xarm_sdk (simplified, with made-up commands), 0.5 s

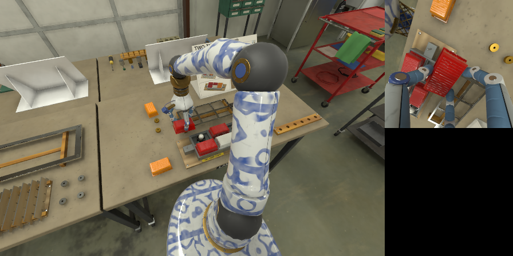R 477 48 984, -15 3 -99, 99 7 -15, 58, tips 0 -42 147, 29 20 145, -29 20 145. Base. Camera 12 132 1547, 59 -16 -79, -26 -97 0
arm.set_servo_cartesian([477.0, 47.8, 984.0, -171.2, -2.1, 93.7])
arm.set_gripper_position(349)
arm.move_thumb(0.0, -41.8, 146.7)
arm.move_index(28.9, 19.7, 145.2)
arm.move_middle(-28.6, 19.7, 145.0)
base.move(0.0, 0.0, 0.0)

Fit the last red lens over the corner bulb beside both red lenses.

arm.set_servo_cartesian([448.9, -21.5, 959.5, -169.3, -2.6, 95.8])
arm.set_gripper_position(263)
arm.move_thumb(0.0, -32.7, 145.2)
arm.move_index(25.4, 14.8, 143.8)
arm.move_middle(-24.9, 14.6, 143.5)
